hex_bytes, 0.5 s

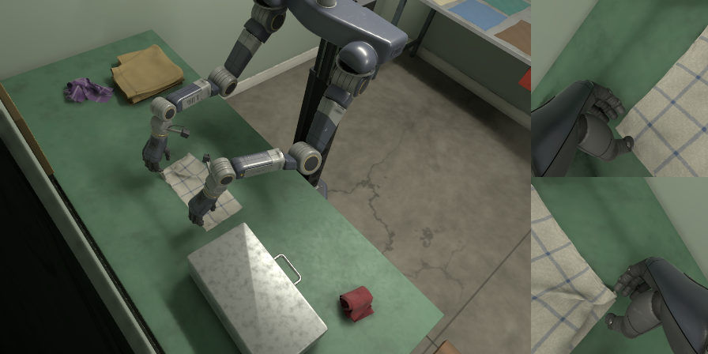R -273 1177 898, 12 97 23, -47 26 -84, 35, tips 15 22 124, 21 72 125, 4 72 125, -13 72 122, -28 75 110. L -97 1178 695, 23 97 11, 88 -26 41, 35, tips 15 -22 124, 21 -72 125, 4 -72 125, -13 -72 122, -28 -74 109. Base. Camera 2041, 8 80 59, 100 -10 0

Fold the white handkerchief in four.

7B063B64F61C7AC6608817FE7CE8008018368007FF8438017FF8438017FF82A7F478E9126229D97D68F98747FE8318008017C98008007C98007FF7BD8017FF7BE801800800800
